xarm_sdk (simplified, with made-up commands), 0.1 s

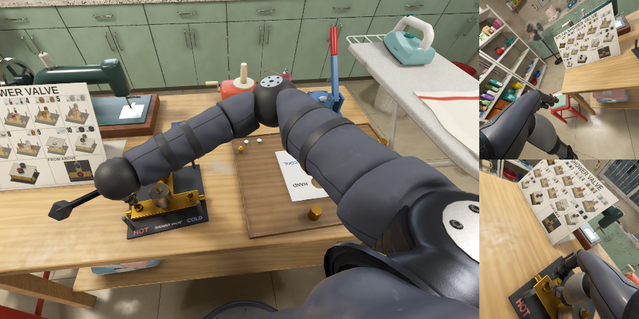R 509 59 88, 0 0 -100, 99 13 0, 7, tips 15 35 124, 24 55 126, 7 58 125, -10 43 56, -22 42 51. L 291 466 314, 0 0 -100, -98 -18 0, 96, tips 15 12 123, 21 -106 124, 4 -106 125, -13 -107 122, -28 -104 102. Base. Head -30 50. Camera 116 -38 592, 56 -32 -77, -50 -87 0
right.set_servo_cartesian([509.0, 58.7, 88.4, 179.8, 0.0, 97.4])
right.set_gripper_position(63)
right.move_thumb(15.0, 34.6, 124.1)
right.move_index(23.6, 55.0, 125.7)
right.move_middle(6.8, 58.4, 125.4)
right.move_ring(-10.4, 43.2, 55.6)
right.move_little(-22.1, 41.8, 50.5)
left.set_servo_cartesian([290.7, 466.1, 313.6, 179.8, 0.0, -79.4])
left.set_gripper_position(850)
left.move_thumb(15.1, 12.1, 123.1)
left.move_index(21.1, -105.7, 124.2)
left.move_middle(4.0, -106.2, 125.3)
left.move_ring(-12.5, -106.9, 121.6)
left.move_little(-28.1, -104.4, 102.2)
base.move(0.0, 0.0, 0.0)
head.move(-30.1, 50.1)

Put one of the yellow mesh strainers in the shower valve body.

right.set_servo_cartesian([508.8, 58.5, 66.0, 179.7, -0.1, 97.4])
right.set_gripper_position(0)
right.move_thumb(16.0, 45.7, 120.5)
right.move_index(22.2, 49.1, 123.6)
right.move_middle(6.4, 51.5, 122.5)
right.move_ring(-10.6, 43.4, 55.5)
right.move_little(-21.4, 40.9, 51.0)
left.set_servo_cartesian([291.0, 465.7, 313.7, 179.8, 0.0, -79.4])
left.move_thumb(15.0, 12.0, 123.1)
